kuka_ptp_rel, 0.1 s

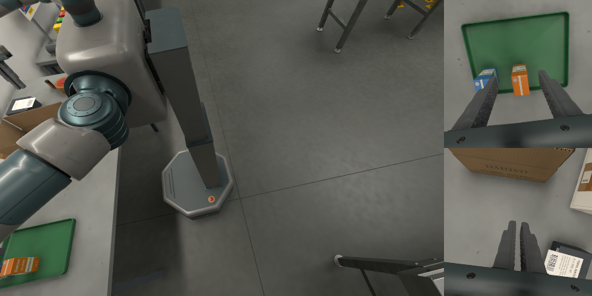R joints 94 52 -99 81 -72 78 -70, 666 -362 248, -3 26 -96, 99 10 0, 8. L joints 101 51 -119 92 -84 69 -51, 635 379 182, 0 0 -100, -100 0 0, 69. Torso joints 805. Base. Camera -153 550 840, -7 -48 -88, -97 24 -5

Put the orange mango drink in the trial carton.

R: PTP_REL {A1 -0.03, A2 0.00, A3 0.00, A4 -0.08, A5 0.02, A6 0.00, A7 -0.08}
R: GRIP(9.2)
L: PTP_REL {A1 -0.11, A2 0.24, A3 0.08, A4 -0.16, A5 -0.06, A6 0.04, A7 -0.36}
